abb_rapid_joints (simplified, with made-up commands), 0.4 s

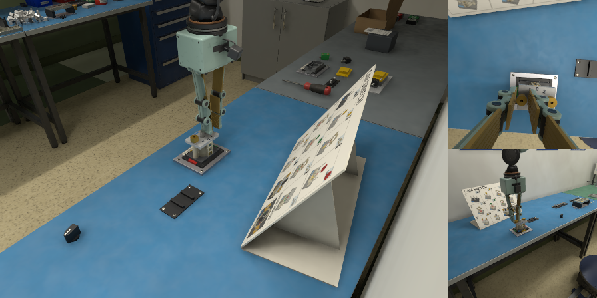R joints -32 39 90 0 51 66, 737 445 104, 1 0 -100, -56 -83 0, 24. Torso joints 46. Base. Camera 865 -277 553, -10 80 -59, 99 12 -1
MoveAbsJ [-32.2,38.6,90.5,-0.1,50.6,66.3], v10, fine, tool0;
g_MoveTo 24.1;
Set_torso [45.8];
Set_base [0.0,0.0,0.0];

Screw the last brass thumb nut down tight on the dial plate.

MoveAbsJ [-32.3,38.4,89.7,0.0,51.6,44.3], v30, fine, tool0;
Set_base [0.0,0.1,0.0];
